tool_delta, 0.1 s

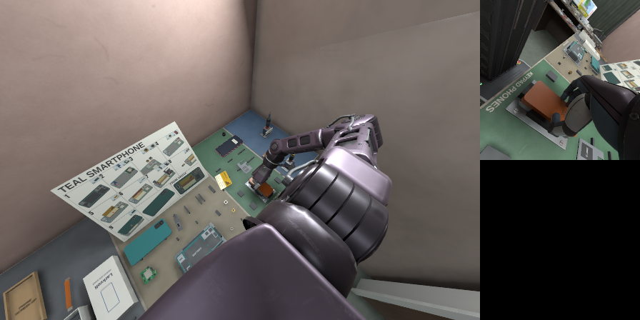R 94 674 308, 0 100 0, -72 0 -69, 17, tips 14 19 90, 14 60 91, 5 37 62, -9 34 56, -18 32 50. Base. Camera 709, 0 84 55, 100 0 0

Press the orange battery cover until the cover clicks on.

R501500504t500500500i500500500m500500500r500499499l501500499 B500500500
